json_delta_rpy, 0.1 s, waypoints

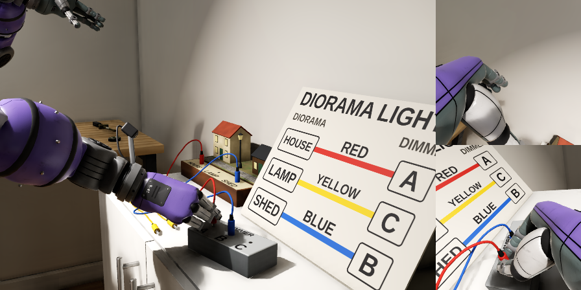R 536 -499 867, 79 19 -59, 24 -97 1, 1, tips 16 36 125, 16 57 126, 6 45 63, -11 43 56. L 517 139 1211, 59 -54 -60, -74 -66 -13, 96, tips 15 12 123, 21 -106 124, 4 -106 125, -13 -107 122. Base. Camera 163 -1159 1159, 49 84 -22, 86 -51 0

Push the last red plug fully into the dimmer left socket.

{"right": {"position": {"x": 0.0, "y": 0.0, "z": -5.0}, "rotation": {"roll": -0.5, "pitch": 0.3, "yaw": 0.1}, "grip": 0.00, "thumb": {"thumb_x": 1.5, "thumb_y": 11.5, "thumb_z": -4.0}, "index": {"index_x": 1.9, "index_y": -12.0, "index_z": -4.1}, "middle": {"middle_x": -0.1, "middle_y": 0.0, "middle_z": -0.1}, "ring": {"ring_x": 0.0, "ring_y": 0.0, "ring_z": -0.1}}, "base": {"forward": -0.1, "left": 0.3, "turn_left": 0.0}}
